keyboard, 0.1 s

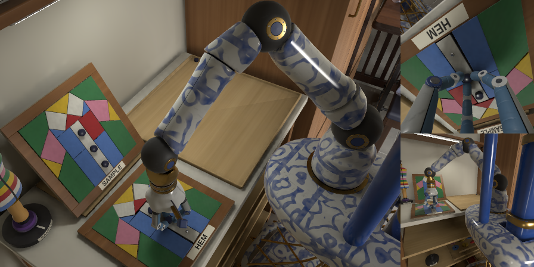R -86 811 463, 0 100 0, -100 0 3, 15, tips 0 -15 146, 14 8 146, -14 8 146. Base. Camera 845, -1 73 68, 100 1 0

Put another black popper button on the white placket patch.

> x15 index 1 1 0 middle -1 1 1
